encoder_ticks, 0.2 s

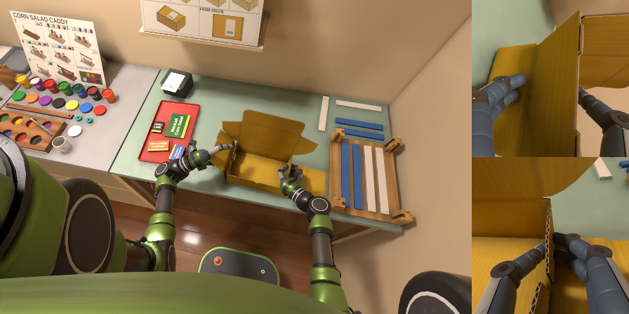R joints -2 -14 87 80 -46 16, 526 -113 34, 87 13 -48, 11 -99 -7, 0, tips 0 -5 145, 12 9 147, -12 8 145. L joints 20 -6 75 117 -89 57, 502 135 124, 60 -76 -25, 3 -30 95, 62, tips 0 35 145, 12 -39 147, -12 -50 146. Torso joints 755. Base. Camera 93 14 891, 45 10 -89, 21 -98 0
2026,1885,3037,2962,1520,2226,0,0,-5,145,12,9,147,-12,8,145,2277,1980,2904,3380,1036,2693,62,0,35,145,12,-39,147,-12,-50,146,755,0,0,2048

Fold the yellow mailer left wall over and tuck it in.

2017,1886,3014,3005,1538,2163,0,0,19,130,12,-11,137,-12,-10,137,2270,1988,2886,3381,1033,2683,74,0,47,146,12,-46,147,-12,-42,147,754,0,0,2048
